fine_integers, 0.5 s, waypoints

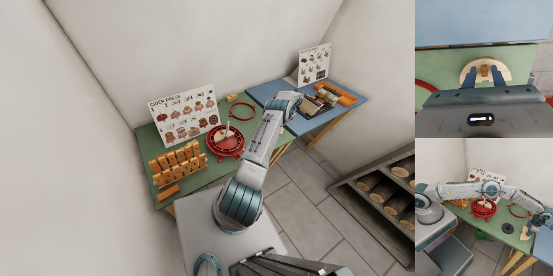R 474 -573 43, 0 0 -100, -98 -19 0, 35. Base. Camera -6 126 764, 57 -19 -80, -32 -95 0
47445,-57288,4310,24212,-19995,-43,3524,0,0,0

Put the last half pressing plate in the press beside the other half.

47424,-57309,3721,24242,-19931,-141,24,7,0,-6
